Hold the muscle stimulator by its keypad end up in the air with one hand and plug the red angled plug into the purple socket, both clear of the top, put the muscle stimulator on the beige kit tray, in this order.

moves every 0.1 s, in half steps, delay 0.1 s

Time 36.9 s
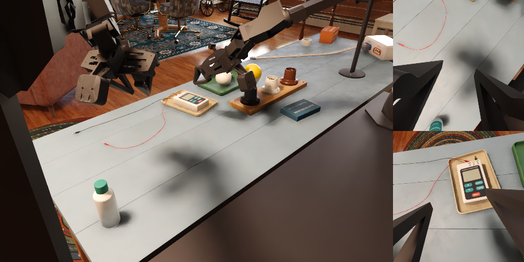C533 R504592457451574546570502572066 L466572397521588543592497462040

hold
hold
hold
hold
hold
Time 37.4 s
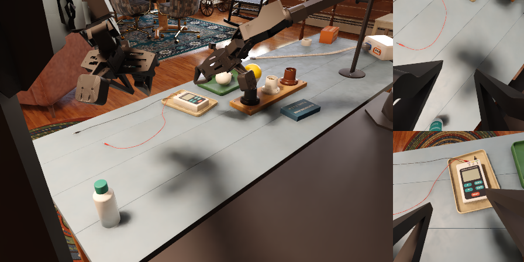C533 R504592457451574546570502572066 L466572397521588543592497462040

hold
hold
hold
hold
hold
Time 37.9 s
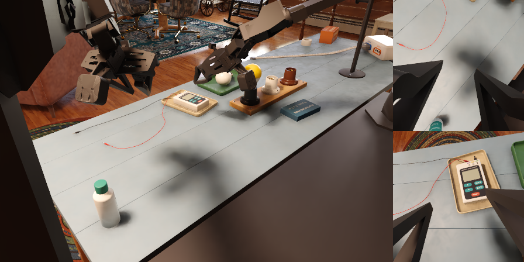C533 R504592457451574546570502572066 L466572397521588543592497462040

hold
hold
hold
hold
hold
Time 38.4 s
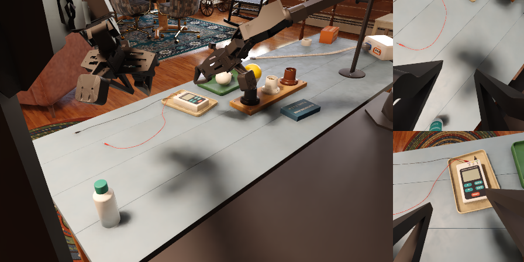C533 R504592457451574546570502572066 L466572397521588543592497462040

hold
hold
hold
hold
hold
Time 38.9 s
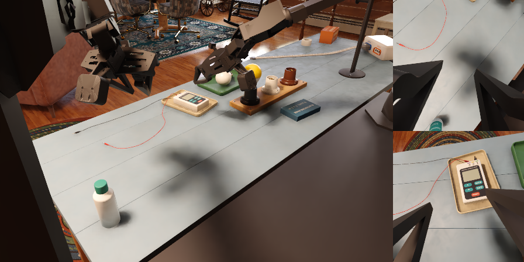C533 R504591457451574546570502572066 L466572397521588543592497462040

hold
hold
hold
hold
hold
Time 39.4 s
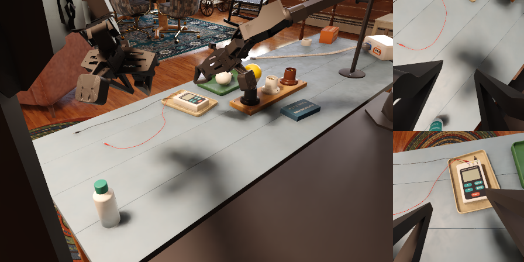C533 R504591457451574546570502572066 L466572397521588543592497462040

hold
hold
hold
hold
hold
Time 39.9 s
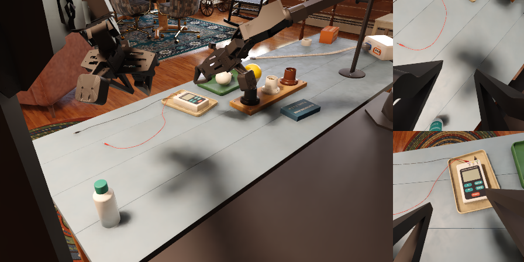C533 R504591457451574546570502572066 L466572397521588543592497462040

done
